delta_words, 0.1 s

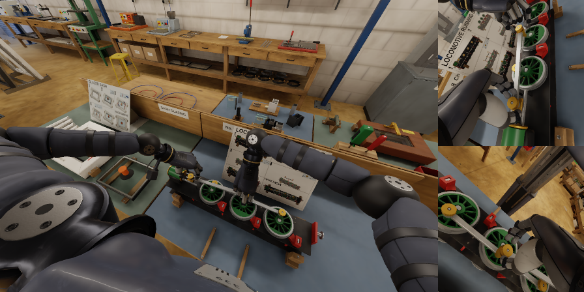R 108 537 239, -1 100 0, -30 0 -96, 31, tips 15 23 125, 24 69 125, 7 70 125, -10 40 66, -21 39 59. L -121 538 318, 0 100 0, -99 0 -14, 29, tips 15 -24 124, 23 -69 126, 6 -68 125, -10 -40 66, -21 -40 59. Base. Camera 720, 0 74 67, 100 0 0

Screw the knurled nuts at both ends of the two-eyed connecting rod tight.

R down 2 away 3 ccw 14 tipright 1 close 1t500501500i500500500m499500500r500500500l501500499 L down 2 away 4 ccw 14 close 1t500499500i500500500m499500499r500500500l500500500 B501500500
